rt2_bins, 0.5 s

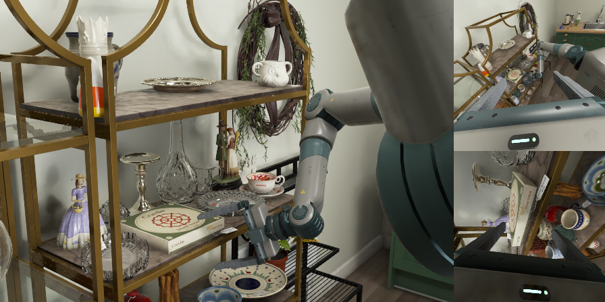R 523 -529 9, 83 -43 -35, -31 16 -94, 128. L 454 36 626, -12 -87 -48, -99 16 -5, 128. Camera 633 686 541, -12 -97 -23, -99 12 1

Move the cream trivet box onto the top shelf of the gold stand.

0 178 74 115 128 128 128 0 128 128 128 128 128 128 0
